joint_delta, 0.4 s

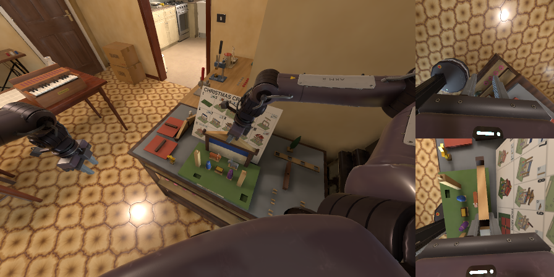R joints 117 62 -123 115 -62 6 97, 476 -237 197, 18 19 -96, 71 -70 0, 18. L joints 106 49 -124 79 -70 14 20, 544 359 143, 0 0 -100, 99 -17 0, 36. Torso joints 830. Base. Head -18 50. Camera 130 -23 676, 60 -19 -77, -30 -95 0

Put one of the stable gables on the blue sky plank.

R511495480499513501501483 L499500500500501500500500 B500500500
